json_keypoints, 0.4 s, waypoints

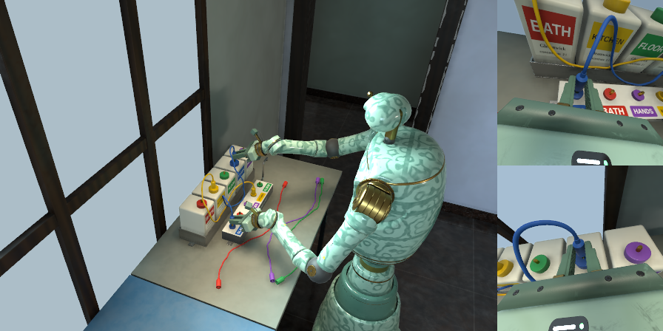R 711 -138 234, 89 7 -45, 8 -100 0, 19. L 597 132 98, 89 -13 -44, -15 -99 0, 19. Base. Camera 23 1351 1346, 31 -75 -58, -92 -39 1
{"right": {"points": [603.8, -146.6, 287.6, 709.2, -118.9, 233.8, 712.2, -157.7, 233.7]}, "left": {"points": [489.8, 148.1, 150.4, 593.6, 112.8, 98.0, 599.5, 151.0, 98.2]}, "base": [0.0, 0.0, 0.000]}

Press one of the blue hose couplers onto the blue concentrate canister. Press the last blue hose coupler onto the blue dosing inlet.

{"right": {"points": [604.3, -146.2, 277.4, 710.0, -128.1, 222.8, 711.6, -148.0, 222.9]}, "left": {"points": [489.0, 147.8, 139.1, 594.2, 121.4, 86.7, 597.3, 141.8, 86.8]}, "base": [-0.1, 0.1, 0.000]}
